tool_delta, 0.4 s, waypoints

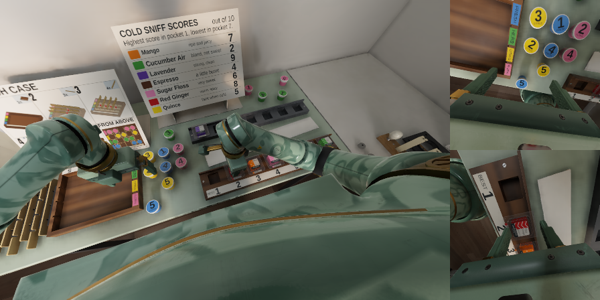R 25 502 202, 1 100 1, -31 0 95, 60. L -274 431 138, 0 100 0, 95 0 30, 110. Base. Camera 573, 0 89 46, 100 0 0

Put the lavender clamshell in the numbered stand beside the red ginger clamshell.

R554655494500500501500 L500500500 B500500500
